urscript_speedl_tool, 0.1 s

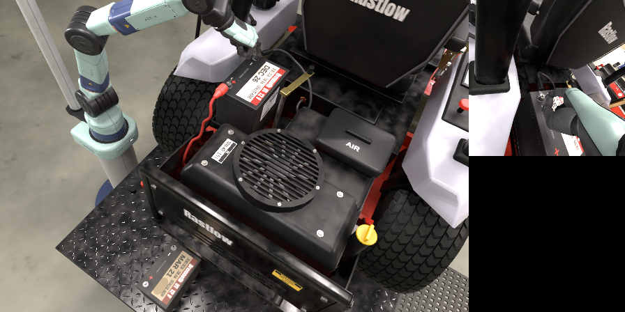R 67 601 727, 0 100 -1, 98 0 21, 0, tips 33 78 94, 29 107 122, 5 40 64, -10 38 58, -22 37 55. Camera 1929, 7 83 55, 100 -9 0

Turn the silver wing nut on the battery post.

speedl(in_tool([0.044, 0.012, -0.003, 0.00, 0.00, 0.00]), a=5)
rq_move(255)
set_thumb([0.000, 0.000, 0.000])
set_index([0.000, 0.000, 0.000])
set_middle([0.000, 0.000, 0.000])
set_ring([0.000, 0.000, 0.000])
set_little([0.000, 0.000, 0.000])
